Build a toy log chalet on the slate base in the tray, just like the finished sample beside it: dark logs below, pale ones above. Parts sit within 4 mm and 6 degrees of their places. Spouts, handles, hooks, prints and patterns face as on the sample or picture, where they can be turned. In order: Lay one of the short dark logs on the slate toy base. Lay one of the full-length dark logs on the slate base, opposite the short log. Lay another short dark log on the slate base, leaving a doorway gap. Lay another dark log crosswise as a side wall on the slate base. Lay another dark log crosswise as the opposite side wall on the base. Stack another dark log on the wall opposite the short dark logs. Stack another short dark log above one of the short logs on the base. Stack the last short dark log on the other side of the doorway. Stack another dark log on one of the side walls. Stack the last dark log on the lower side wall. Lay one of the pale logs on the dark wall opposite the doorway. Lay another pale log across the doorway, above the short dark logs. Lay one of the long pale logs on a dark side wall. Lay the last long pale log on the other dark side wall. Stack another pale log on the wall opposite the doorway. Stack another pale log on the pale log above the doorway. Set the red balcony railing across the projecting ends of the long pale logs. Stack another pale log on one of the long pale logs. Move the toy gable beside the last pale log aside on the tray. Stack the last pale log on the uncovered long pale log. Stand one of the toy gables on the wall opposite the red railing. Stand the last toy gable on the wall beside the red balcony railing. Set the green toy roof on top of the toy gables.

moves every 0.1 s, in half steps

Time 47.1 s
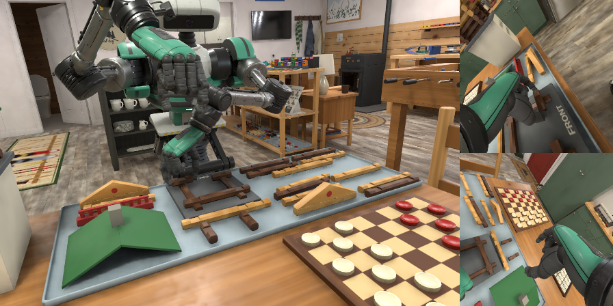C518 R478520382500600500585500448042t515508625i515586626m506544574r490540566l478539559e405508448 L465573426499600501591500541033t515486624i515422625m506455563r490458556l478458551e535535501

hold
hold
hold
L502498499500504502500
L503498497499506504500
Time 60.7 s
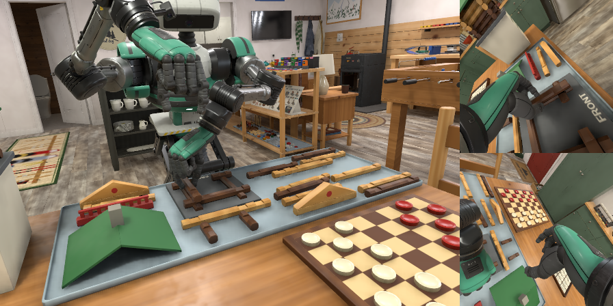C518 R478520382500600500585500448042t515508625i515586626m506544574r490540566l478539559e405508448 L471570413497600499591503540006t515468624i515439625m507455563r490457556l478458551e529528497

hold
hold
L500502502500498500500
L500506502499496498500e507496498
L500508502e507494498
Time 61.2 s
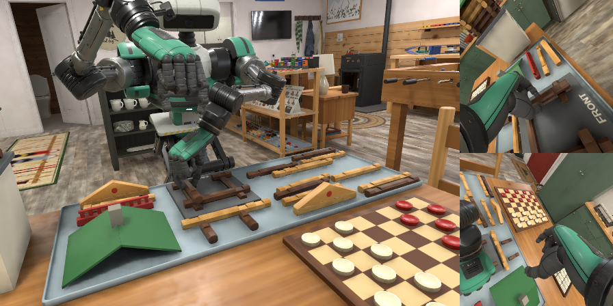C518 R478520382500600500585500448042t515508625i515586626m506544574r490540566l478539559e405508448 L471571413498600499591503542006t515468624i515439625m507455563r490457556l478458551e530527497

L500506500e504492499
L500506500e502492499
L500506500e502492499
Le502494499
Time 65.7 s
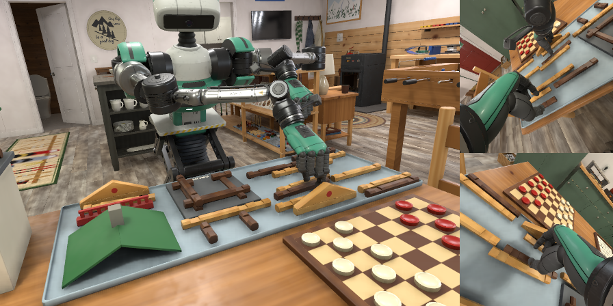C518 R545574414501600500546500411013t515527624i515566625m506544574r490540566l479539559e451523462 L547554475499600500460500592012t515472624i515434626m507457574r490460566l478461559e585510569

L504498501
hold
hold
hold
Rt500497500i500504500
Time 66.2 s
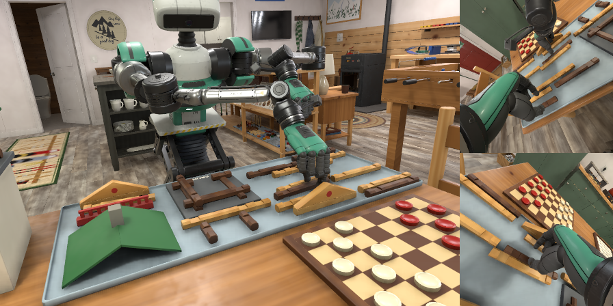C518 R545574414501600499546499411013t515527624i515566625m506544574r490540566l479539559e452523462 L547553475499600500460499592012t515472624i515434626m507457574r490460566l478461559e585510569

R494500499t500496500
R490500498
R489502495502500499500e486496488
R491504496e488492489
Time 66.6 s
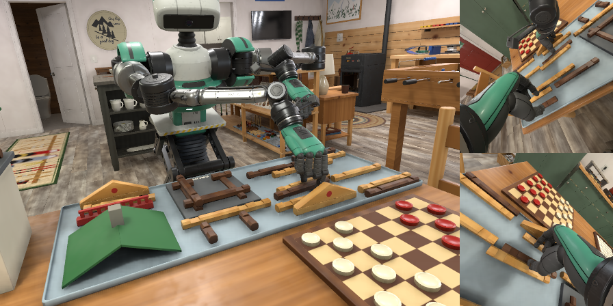C518 R543574413501600500546500411018t515523624i516570625m506544574r490540566l479539559e450523461 L547553475499600500460500592012t515472624i515434626m507457574r490460566l478461559e585510569

R493504496e491494494
R496504499e495498497
R496508499e498502500
R498508501
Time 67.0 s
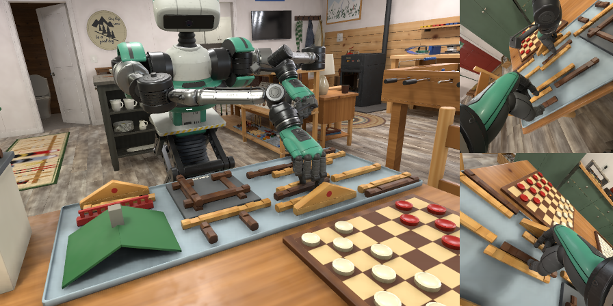C518 R543575413502600500546500411018t515524624i516570625m506544574r490540566l479539559e449523460 L547553475499600500460500592012t515472624i515434626m507457574r490460566l478461559e585510569

R498506501
R497506503
R494502507
R494502509
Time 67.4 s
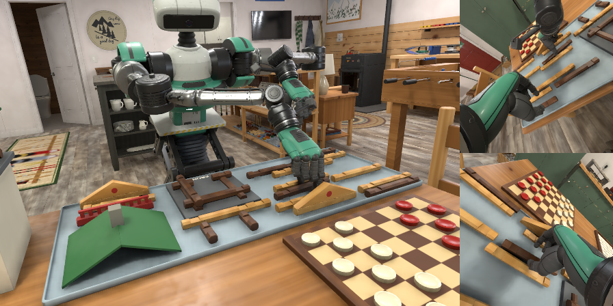C518 R542576414501600500546500411019t515523624i516570625m506544574r490540566l479539559e447523459 L547553475499600500460499592012t515472624i515434626m507457574r490460566l478461559e585510569

R496500509
R495498511
R493498511
R494500509
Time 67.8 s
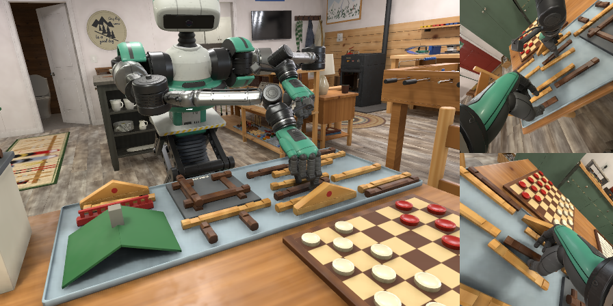C518 R541576416502600500546500411018t515523624i516570625m506544574r490540566l479539559e445523458 L547553474499600500460500592012t515472624i515434626m507457574r490460566l478461559e585510569

R496500509
R496500509
R496500509
R496498507
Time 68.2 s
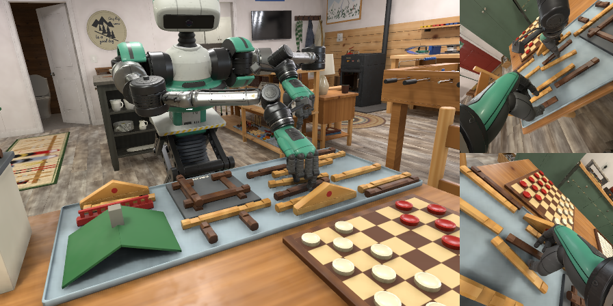C518 R540576418502600500546499411018t515523624i516570625m506544574r490540566l479539559e444524457 L547553474499600500460500592012t515472624i515434626m507457574r490460566l478461559e585510569

hold
R500496498
R504494493
R506492491
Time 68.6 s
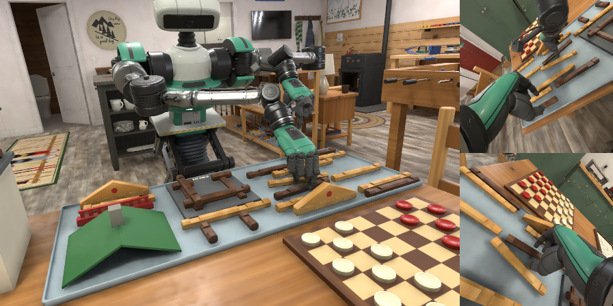C518 R540575418501600500546500411018t515523624i516570625m506544574r490540566l479539559e444524457 L547553474499600500460500592012t515472624i515434626m507457574r490460566l478461559e585510569

R504494491
R504496491
hold
hold
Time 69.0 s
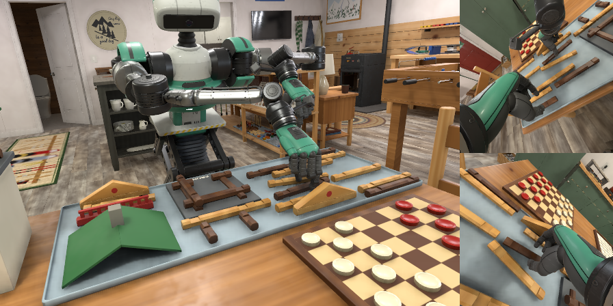C518 R541575416501600501546500411018t515523624i516570625m506544574r490540566l479539559e446523458 L547553474499600500460500592012t515472624i515434626m507457574r490460566l478461559e585510569

R500498500
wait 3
R500508500t500501500i500499500
R500516500t500505499i500496499m500500499r500500499
R500518500t500502500i500498500m499500500
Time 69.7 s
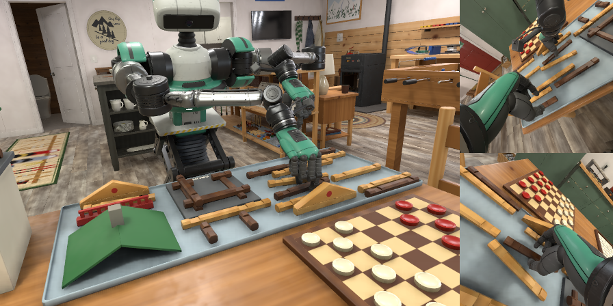C518 R541576416501600500546500411016t515525624i516568625m506544574r490540566l479539559e446524458 L547553474499600500460500592012t515472624i515434626m507457574r490460566l478461559e585510569

R500514500m499500500
R500512502t500504499i500496499m500500499r500500499l500500499
R500508502t500499500i500501500m501500500r500500501l500500501
Rt500502500i500497500r500501500l500499500
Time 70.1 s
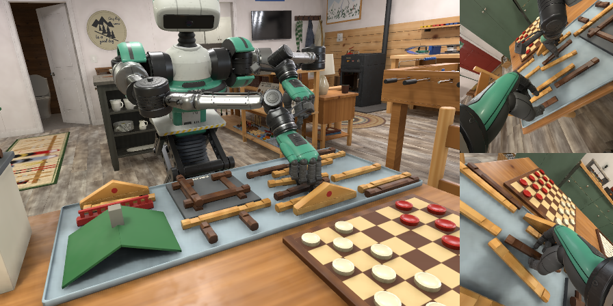C518 R541579416502600500546499411013t515527624i516567625m506544574r490540566l479539559e446525459 L547553475499600500460500592012t515472624i515434626m507457574r490460566l478461559e585510569

Rt500506499i500493499m500500497r500500497l500500498
Rr500500497
Rt500506499i500493498m500500497r500500497l501501497
Rt500503500m500500497r500500497l501501498
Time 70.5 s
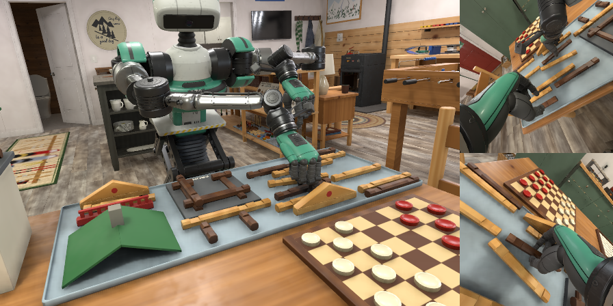C518 R541579416502600500546499411006t515532623i515562624m506544570r490540563l479540557e446525459 L547553474499600500460499592012t515472624i515434626m507457574r490460566l478461559e585510569

Rt500503499i501496499m500500497l501501498
Rt500504499i501495499m500500497r500500497l500500498
Rm500500497l500500498
Rm500500497r500501497l500500498
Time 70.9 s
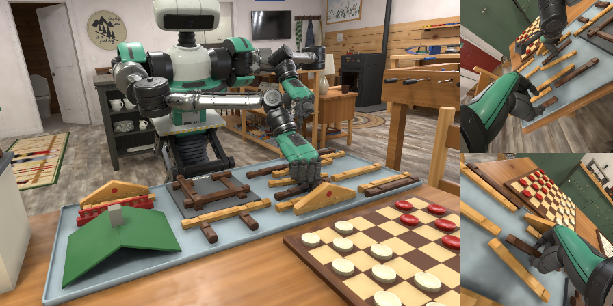C518 R541579416502600500546499411006t515532623i516562624m507544566r490540559l479540554e446525459 L547553475499600500460500592012t515472624i515434626m507457574r490460566l478461559e585510569

Rm500500497l500501498
hold
Rm500501498r499501498l500501499
R500500500
R498488501500498500500
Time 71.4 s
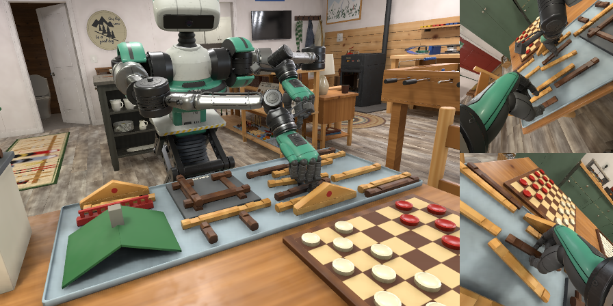C518 R541579416501600500546500411006t515532623i516562624m507545563r490542556l478542552e446525459 L547553475499600500460500592012t515472624i515434626m507457574r490460566l478461559e585510569

R491474502500492500500r500502499l500500499
R476458504500478500500
R459454508498464500500e430482464 L500500498
R444462511498452500500 L507502489
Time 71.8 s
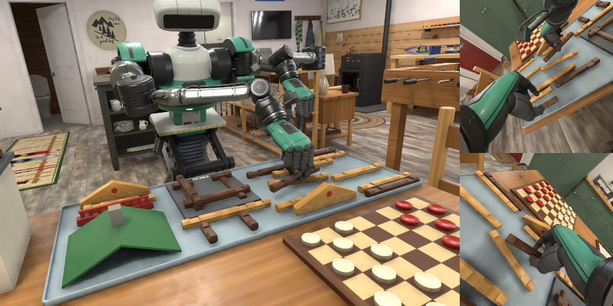C518 R535570417502600499562498422006t515532623i516561624m507545563r490543556l478542551e437523454 L547553474499600500460500592012t515472624i515434626m507457574r490460566l478461559e585510569

R437472512500442500500 L516506477
R435482513500438500500 L532514454
R435488513500436500500 L550522430
R433496513500436500500 L565528413
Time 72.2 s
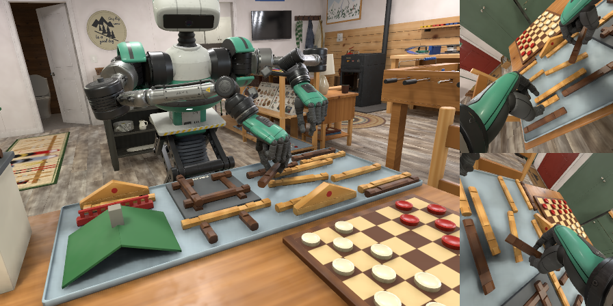C518 R521567420502600499590498457006t515532623i516561624m507545563r490543556l478542551e418523449 L556557462499600501460499592012t515472624i515434626m507457574r490460566l478461559e585511563

R433500513500438500500 L573530403e495508437
R433502513500438500500t501505499e442506500 L576530399499498498500e490506430
R435506513500436500500e452508503 L577528397e485510426
R435506513500438498500e462510505 L574530399e478512421
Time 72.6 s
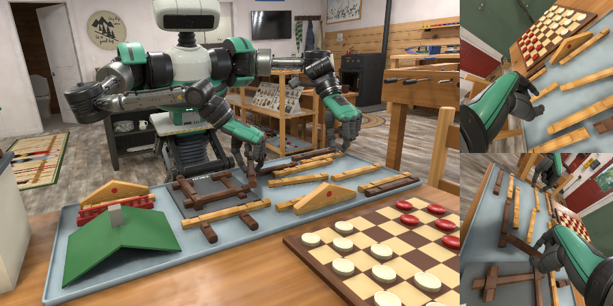C518 R509567422502600499600498496006t516532623i516561624m507545563r490543556l478542551e405525449 L570563443499600501460499591012t515472624i515434626m507457574r490460566l478461559e583513548

R437510513500442500500 L574532399
R446510510500450500500 L574528401499500498500
R459514508500458500500 L570526406
R472514505500472500500 L559520420
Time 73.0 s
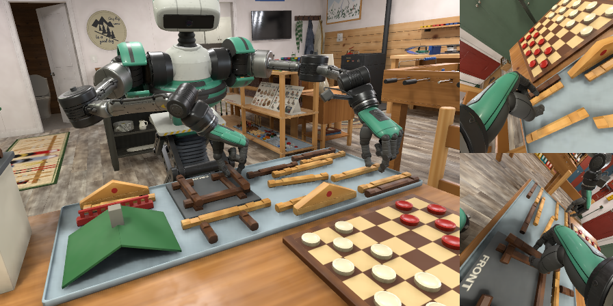C518 R498570425503600499594497533006t516532623i516562624m507545563r490543556l478542551e400527451 L585569422499600501460498592012t515472624i515434626m507457574r490460566l478461559e574517529

R483510502500484500500 L546518437
R491506502 L531510456
R498502501501498502500 L519506474
L509502488
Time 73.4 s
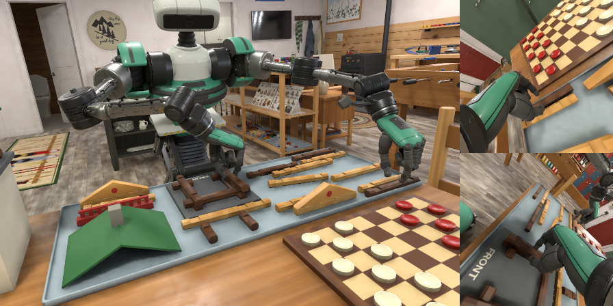C518 R495572425503600499591498540006t516532623i516562624m507545563r490543556l478542551e400528451 L593573412499600501460499591012t515472624i515434626m507457574r490460566l478461559e565518517

hold
hold
L500498500
hold
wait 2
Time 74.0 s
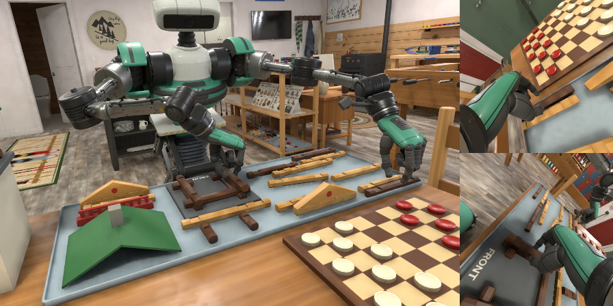C518 R496572425502600499592498540006t516532623i516562624m507545563r490543556l478542551e400528451 L593573411499600500459500591012t515472624i515434626m507457574r490460566l478461559e565519516

R496498501500498500500 L498504500
R494500499500496500500 L498508500500498500500
R494502499 L498510500
L500510500
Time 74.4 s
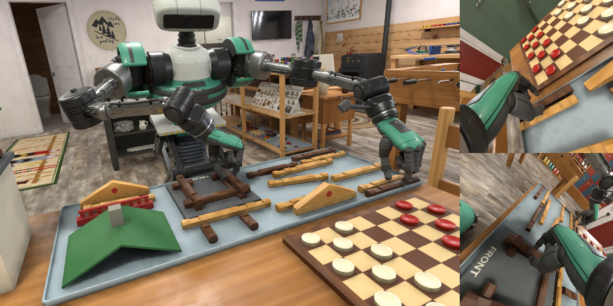C518 R495572425502600499591498542006t516532623i516562624m507545563r490543556l478542551e400528451 L593575411499600500459499591012t515472624i515434626m507457574r490460566l478461559e564519516

R500502500 L500510502
R500506500
R500508502 L499500504
R500506502 L496500507
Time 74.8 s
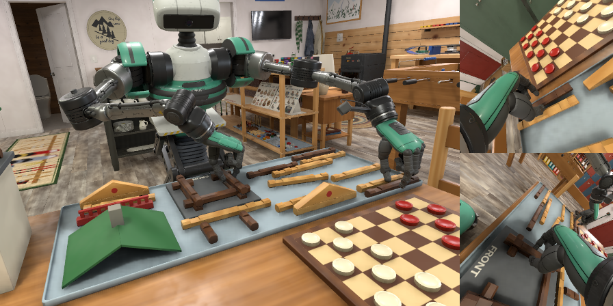C518 R495573425502600500591498542006t516532623i516562624m507545563r490543556l478542551e400529451 L592576412499600500459500591012t515472624i515434626m507457574r490460566l478461559e564520516

R500504500 L495500511
R500502500 L495500513
L495500513e515492516
R500502500 L493500511
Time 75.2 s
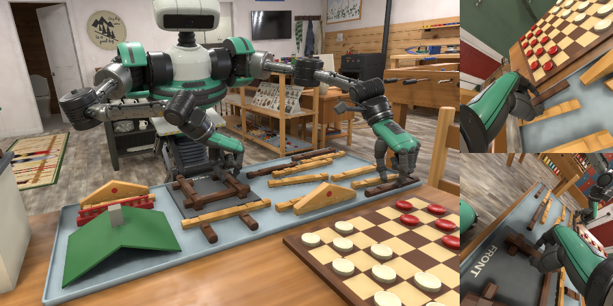C518 R495574425502600499591498542006t516532623i516561624m507545563r490543556l478542551e400529451 L591576414500600500459500591012t515472624i515434626m507457574r490460566l478461559e567519519

L495498511
L495498511
L495500511
L496500509
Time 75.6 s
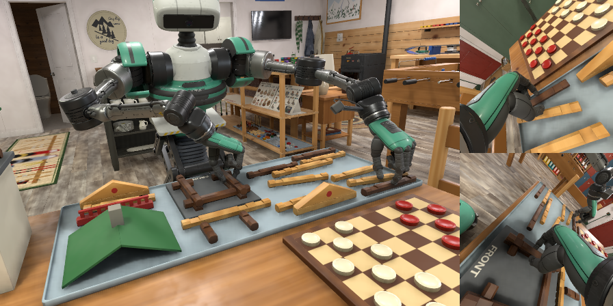C518 R495574425502600499591498542006t516532623i516561624m507545563r490543556l478542551e400529451 L590576416500600500459500591012t515472624i515434626m507457574r490460566l478461559e570519522

L495500511
L495500511
L496500509
L499500504500500500500
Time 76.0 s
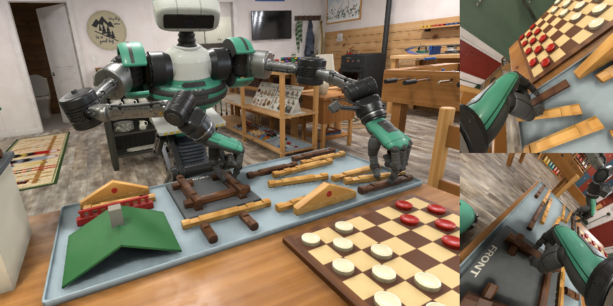C518 R495574425502600499591498542006t516532623i516561624m507545563r490543556l478542551e400529451 L589576418500600500459500591012t515472624i515434626m507457574r490460566l478461559e572519525

L500500498
L502498492
L504498491
L504498491
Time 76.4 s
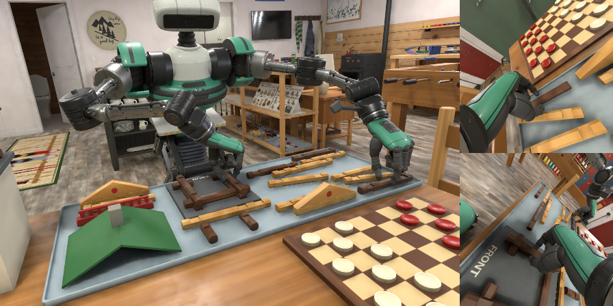C518 R495574425502600499591498542006t516532623i516561624m507545563r490543556l478542551e400529451 L590576417500600500459500591012t515472624i515434626m507457574r490460566l478461559e571519523

L504500491
L502500490
L504498493
hold
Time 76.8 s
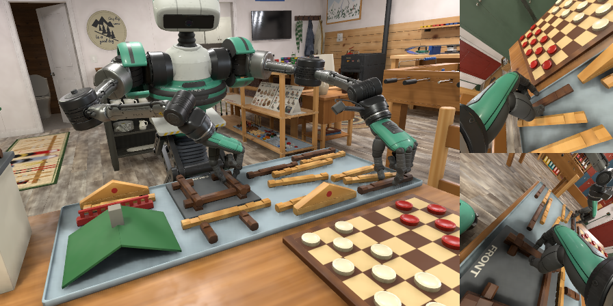C518 R495574425502600499591498542006t516532623i516561624m507545563r490543556l478542551e400529451 L591575415500600500459500591012t515472624i515434626m507457574r490460566l478461559e569519521

L500496500
L499492504
L499490506
L497492505
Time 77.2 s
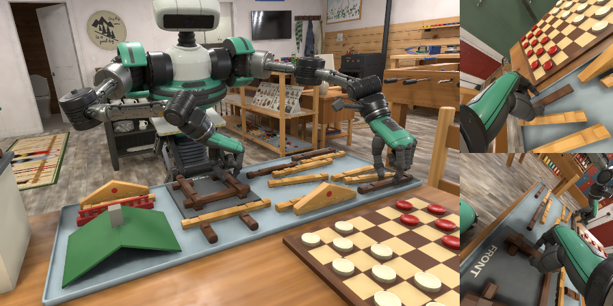C518 R495574425502600499591498542006t516532623i516561624m507545563r490543556l478542551e400529451 L590574416500600500459500591012t515472624i515434626m507457574r490460566l478461559e570519522

L496494507
hold
hold
hold
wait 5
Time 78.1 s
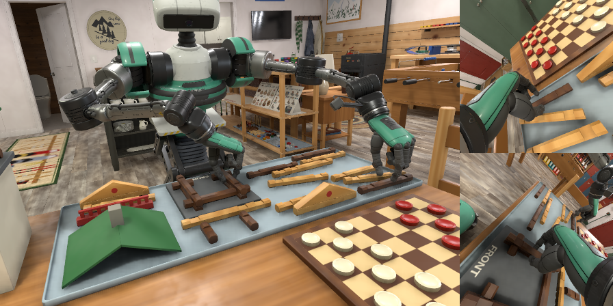C518 R495574425502600499591498542006t516532623i516561624m507545563r490543556l478542551e400529451 L590574417500600500459500591012t515472624i515434626m507457574r490460566l478461559e570518523

Rt500503500i500498500 L494500499500504500500
Rt500499500i500499500 L490500498500508500500
R500500500i500501500 L490502498500508500500
R500496500t500498500i500502500 L494502501
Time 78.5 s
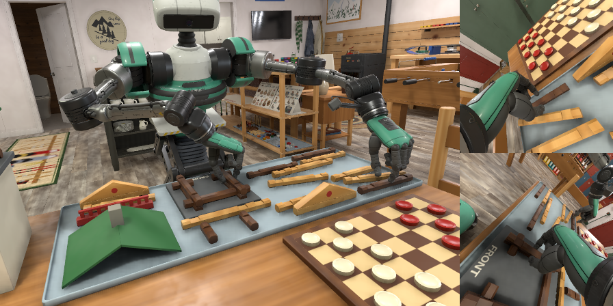C518 R495574425502600499591498542007t516531623i516562625m507545563r490543556l478542551e400529451 L589574416500600500463500593012t515472624i515434626m507457574r490460566l478461559e570519523

R497484495500504500500t500498500i500502500 L496512501
R495468488500508500500t500497500i500503500 L500522500
R488448472502518500500t500490500i500509500m500499504r500498504l500499503 L500522500
R482432456502528500500t500485501i500515501m500499506 L500512500
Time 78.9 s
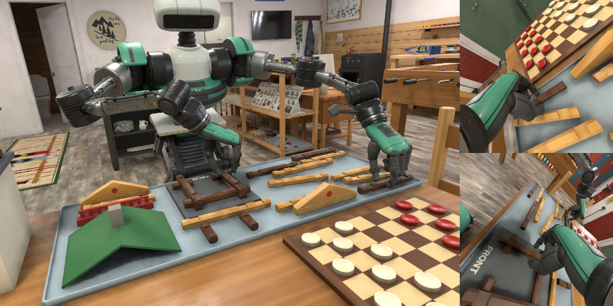C518 R493566420502600500595498533018t516524624i516570625m507544565r490542558l478541552e399527451 L588578416500600500463500593012t515472624i515434626m507457574r490460566l478461559e570520523

R476420445502538500500t499482501i499517501m500500506r500498507l501498506e481458495
R474414438500544500500m500500506r500500504l501499503e483454494 L500500502
R473412434500546502500i500506500m500500505r500500504l500500503e489456495
R471414431501546502500m500500504l500500502e495458497
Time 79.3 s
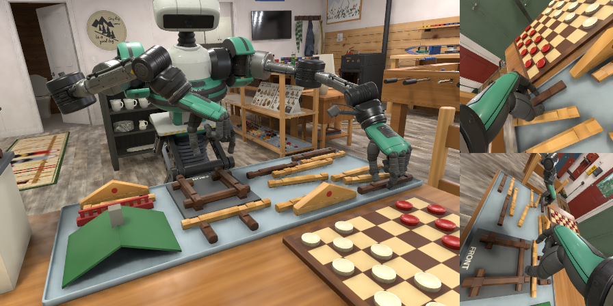C518 R487547407501600500600499501040t515509625i515584626m507544573r490541564l478540557e395518450 L588578416500600500463500593012t515472624i515434626m507457574r490460566l478461559e570521523

R472416429500546500500r500500502e499456496
R473418432500546500500l501500502
R473420434500546502500r500499501
R474422436500544502500r500499501
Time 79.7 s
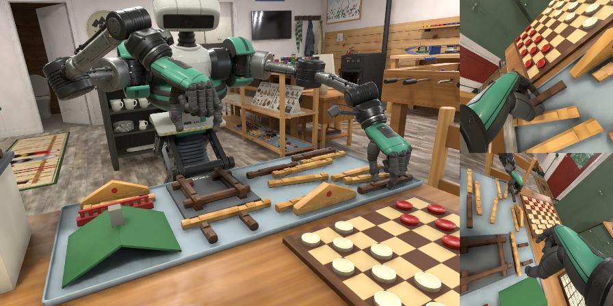C518 R481530392501600501594499467041t515508625i515585626m507544574r490541565l479540559e396509449 L588578416500600500463500593012t515472624i515434626m507457574r490460566l478461559e570521523

R476434445500538502500 L500498500
R482448456500530502500
R489466470500520502500l500499500
R494478482500512500500
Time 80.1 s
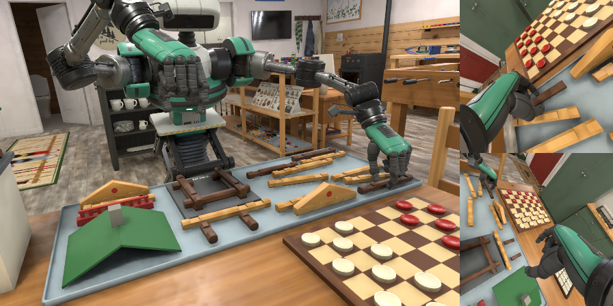C518 R478520384501600501586500449041t515508625i515585626m507544574r490540566l479539559e400502449 L588578416500600500463500593012t515472624i515434626m507457574r490460566l478461559e570521523

R496490491498506500500
hold
hold
hold
Lt500496500i500506500
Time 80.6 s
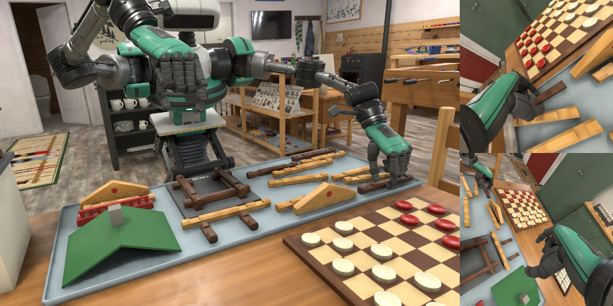C518 R477519383501600500585499447041t515508625i515585626m507544574r490540566l479539559e400501449 L588578416500600500463500593012t515472624i515434626m507457574r490460566l478461559e570521523

hold
Lt500496500i500507500
Lt500496500
Lt501497499i501505498
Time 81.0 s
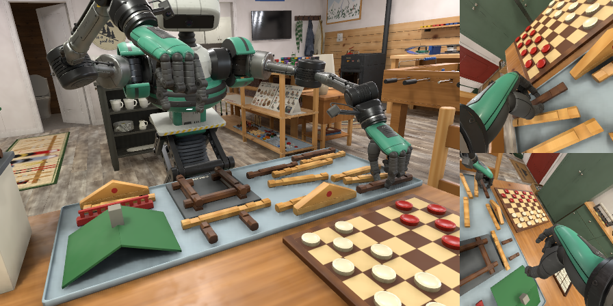C518 R477519383501600500585499447041t515508625i515585626m507544574r490540566l479539559e400501449 L588578416500600500463500593006t515469625i515439626m507457574r490460566l478461559e570521523

Lt501492498i501509497m500500497r500499498l501500498
L500492500t501491497r500500497
L500476500t501490497i502509497m500500497r500500497l501500497
L490454500m500500497r500500497
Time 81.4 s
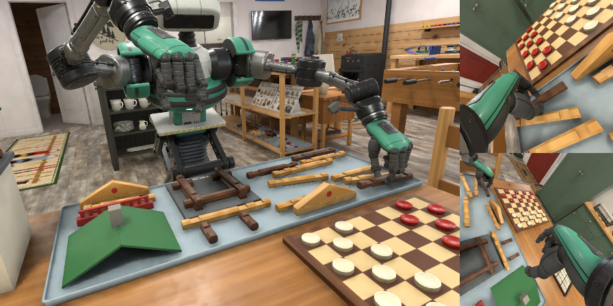C518 R477519383501600500585499447041t515508625i515585626m507544574r490540566l479539559e400501449 L588576416500600500463500593005t515469624i516440626m507456571r490460563l479461557e570520523

L471434499t501492498m500500497r500500497l501500498
L439430495500498500500m500500497r500500497l500500498e504466501
L403440491e498468491
L380458487m500500497r500499497l500500498e490478483
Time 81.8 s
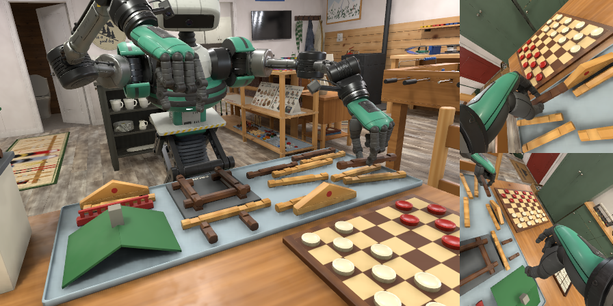C518 R477519383501600500585499447041t515508625i515585626m507544574r490540566l479539559e400501449 L572561415500600500462500593005t515469624i516440625m507456567r490460560l479461554e571514523

L367476486500498498500e480488472
L364486485t501491498m500500497r500499498l500499498e472492464
L364496485e465494458
L366504486500498500500e458498455
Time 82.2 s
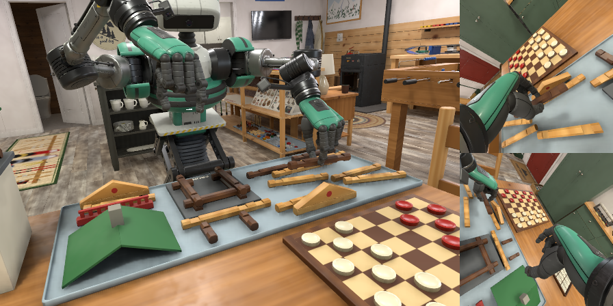C518 R477519383501600500585500447041t515508625i515585626m507544574r490540566l479539559e400502449 L543560412501600500461500592006t515469624i516441625m507456564r490459557l478460552e565512516

L366506486m500499499r499499499l500499499e448500450
L365510488e441502448
L363514487e432504448
L367516486500498500500r500498499e424506449
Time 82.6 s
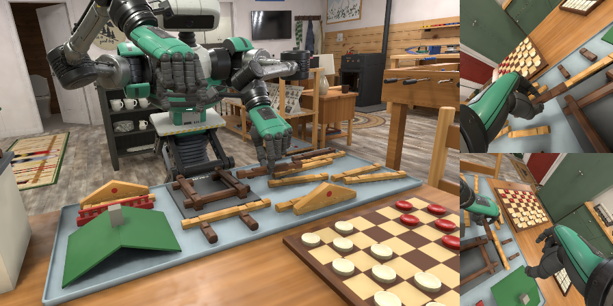C518 R477519383501600500585499447041t515508625i515585626m507544574r490540566l479539559e400502449 L514562409501600500460500592006t515469624i516441625m507455563r490458556l478459551e553512505

L371518487e417508453
L385522489499498498500e419510462
L403520491e427510470
L431518496e445510480
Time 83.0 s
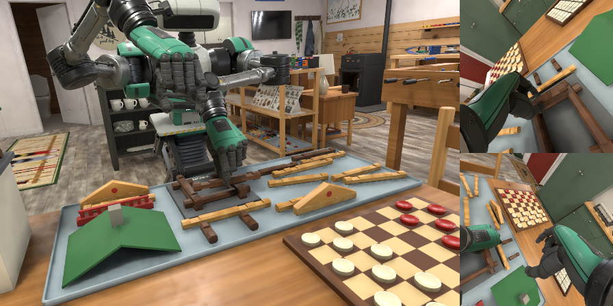C518 R477519383501600500585499447041t515508625i515585626m507544574r490540566l479539559e400502449 L491567407502600500459501591006t515469624i516441625m507455563r490457556l478459551e535514496

L458514496e466506490
L480508497
L492504500
hold
hold
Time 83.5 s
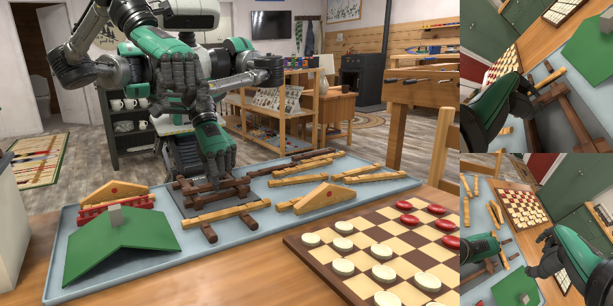C518 R477519383501600500585499447041t515508625i515585626m507544574r490540566l479539559e400502449 L487569406502600500459501591006t515469624i516441625m507455563r490457556l478459551e530515495

hold
hold
L500498498504494501500
L501500496506490499500
L499502496506492499500
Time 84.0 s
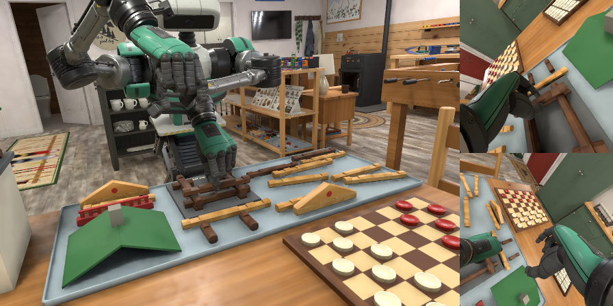C518 R477519383501600500585499447041t515508625i515585626m507544574r490540566l479539559e400502449 L487569405502600503455498589006t515469624i516441625m507455563r490457556l478459551e528515494

hold
L500504502500500500500t502491498i500508498
L500506502
L500508500
